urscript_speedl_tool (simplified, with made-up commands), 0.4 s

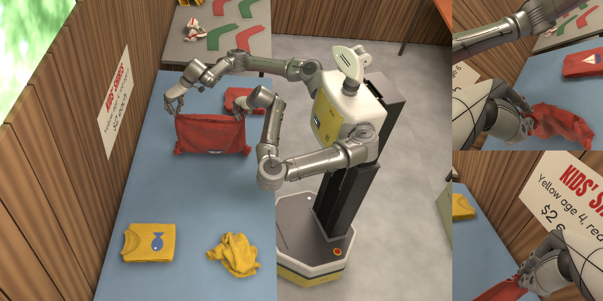R -176 1270 1365, 1 100 0, -93 1 -37, 0, tips 17 42 135, 25 55 136, 10 58 137, -11 51 132. L 132 1270 1349, 0 100 0, 65 0 -76, 0, tips 20 -57 129, 27 -66 137, 5 -56 134, -11 -53 131. Base. Camera 1590, 3 74 67, 100 -4 0

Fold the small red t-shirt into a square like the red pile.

right: speedl(in_tool([0.099, 0.045, 0.119, 0.00, 0.00, 0.00]), a=5)
right: rq_move(255)
right: set_thumb([0.000, 0.000, 0.000])
right: set_index([0.000, 0.000, 0.000])
right: set_middle([0.000, 0.000, 0.000])
right: set_ring([0.000, 0.000, 0.000])
left: speedl(in_tool([-0.077, 0.082, 0.120, -0.02, 0.00, -0.08]), a=5)
left: rq_move(255)
left: set_thumb([0.000, 0.000, 0.000])
left: set_index([0.000, 0.000, 0.000])
left: set_middle([0.000, 0.000, 0.000])
left: set_ring([0.000, 0.000, 0.000])
set_base([0.000, 0.000, 0.000])
